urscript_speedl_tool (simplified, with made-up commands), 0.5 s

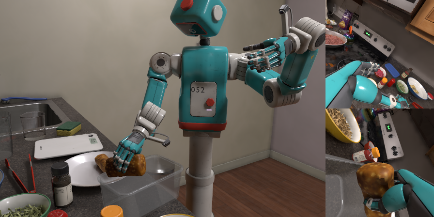R -93 329 646, -38 90 -19, -23 -30 -93, 31, tips 11 9 83, 14 48 83, 3 52 83, -9 46 80, -18 46 72. L 182 43 605, -96 24 18, 13 -20 97, 63, tips 10 8 81, 14 -69 82, 3 -70 83, -8 -70 80, -19 -69 68. Camera 455, 0 26 97, 100 0 0

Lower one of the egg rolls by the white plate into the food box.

right: speedl(in_tool([0.040, -0.039, 0.126, -0.02, -0.13, 0.02]), a=5)
right: rq_move(190)
right: set_thumb([0.000, 0.000, 0.000])
right: set_index([0.000, 0.000, 0.000])
right: set_middle([0.000, 0.000, 0.000])
right: set_ring([0.000, 0.000, 0.000])
right: set_little([0.000, 0.000, 0.000])
left: speedl(in_tool([0.000, 0.000, 0.000, 0.00, 0.00, 0.00]), a=5)
left: rq_move(0)
left: set_thumb([0.000, 0.000, 0.000])
left: set_index([0.000, 0.000, 0.000])
left: set_middle([0.000, 0.000, 0.000])
left: set_ring([0.000, 0.000, 0.000])
left: set_little([0.000, 0.000, 0.000])
